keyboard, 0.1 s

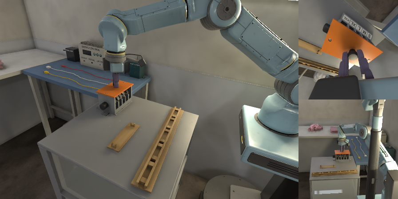R -104 258 551, -1 100 0, -35 0 94, 20. Base. Camera 356, 4 49 87, 100 -8 0

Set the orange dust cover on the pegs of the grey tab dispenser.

> z15
